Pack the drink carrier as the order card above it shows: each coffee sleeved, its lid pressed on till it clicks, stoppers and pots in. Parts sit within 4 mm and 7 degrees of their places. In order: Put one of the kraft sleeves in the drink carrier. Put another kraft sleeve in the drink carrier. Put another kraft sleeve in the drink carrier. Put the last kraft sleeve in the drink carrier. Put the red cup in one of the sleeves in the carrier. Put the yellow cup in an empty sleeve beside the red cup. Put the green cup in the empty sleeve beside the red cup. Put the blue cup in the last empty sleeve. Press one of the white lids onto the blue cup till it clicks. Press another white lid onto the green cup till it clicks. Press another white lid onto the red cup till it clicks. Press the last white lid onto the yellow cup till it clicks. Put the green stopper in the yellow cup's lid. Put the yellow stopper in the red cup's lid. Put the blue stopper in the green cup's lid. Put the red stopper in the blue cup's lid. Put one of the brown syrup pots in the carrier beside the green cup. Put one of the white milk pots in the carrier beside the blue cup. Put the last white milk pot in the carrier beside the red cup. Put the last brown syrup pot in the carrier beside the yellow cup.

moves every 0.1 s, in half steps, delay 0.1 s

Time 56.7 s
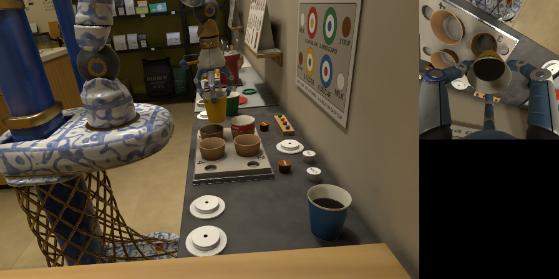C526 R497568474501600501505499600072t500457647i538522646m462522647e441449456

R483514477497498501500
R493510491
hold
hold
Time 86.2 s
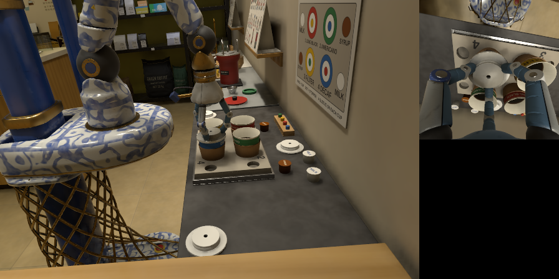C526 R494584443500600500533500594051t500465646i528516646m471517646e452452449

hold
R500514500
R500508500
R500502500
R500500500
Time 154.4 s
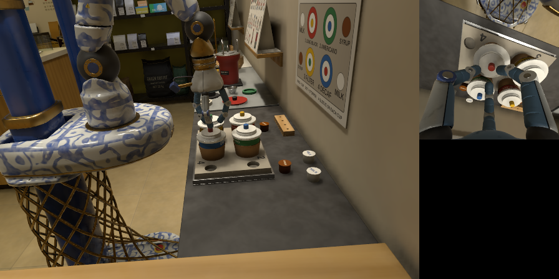C526 R497575442504600498518502598037t500472646i523513646m477513646e444450450

R592490469m498501500
R601498468
R598502469500500500500e575536497
R588510472502500501500e571538498
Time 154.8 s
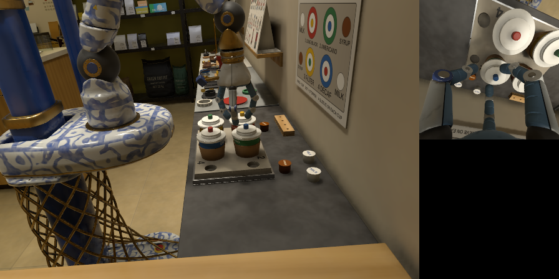C526 R517572436502600499518501598046t500469646i527515646m473516646e457454449

R579518475
R573528475500500500500
R567540477
R555550483
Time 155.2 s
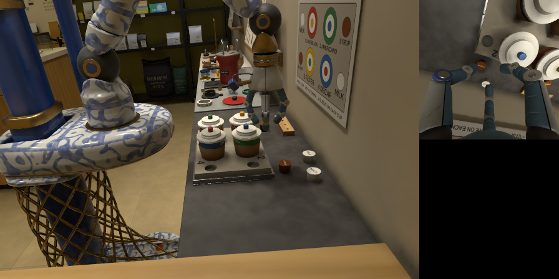C526 R535576430500600500518500598046t500469646i527515646m473516646e473464447

R540558489500502500500
R524572492
R512582496501500498500
R504566499
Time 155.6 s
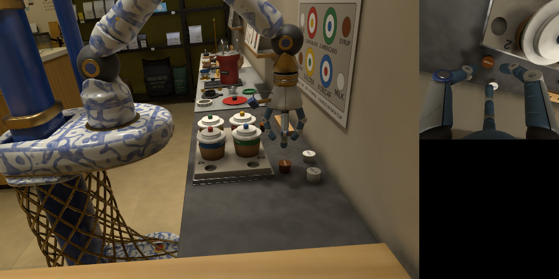C526 R544589427499600500519500598046t500469646i527515646m473516646e485475445

R500544500
R498522499
hold
R499500502
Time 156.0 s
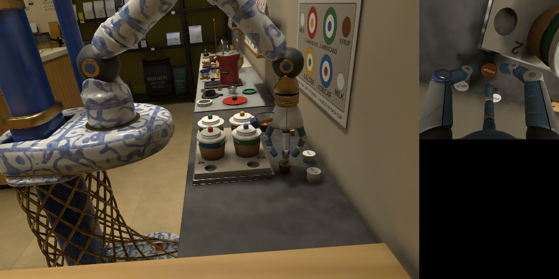C526 R545600427499600500518500598046t500469646i527515646m473516646e489481443

hold
hold
hold
R500514500
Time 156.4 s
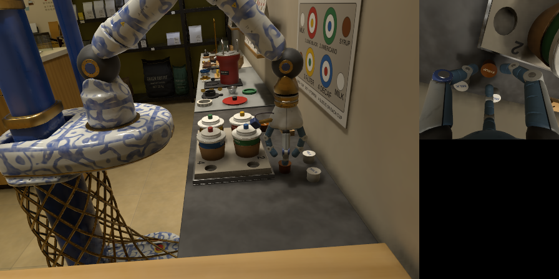C526 R545600427500600500518500598046t500469646i527515646m473516646e489481443

R501526503
R501524503
R500516500
R500508500
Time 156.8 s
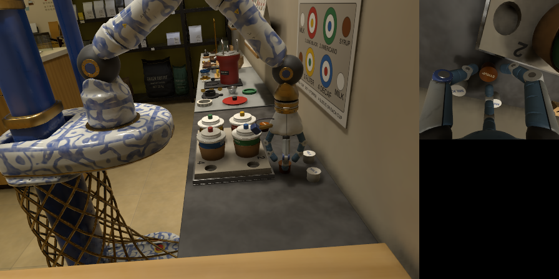C526 R545604428500600500518500598046t500469646i527515646m473516646e491483443

hold
hold
hold
Rt500504500i496498500m504497500
hold
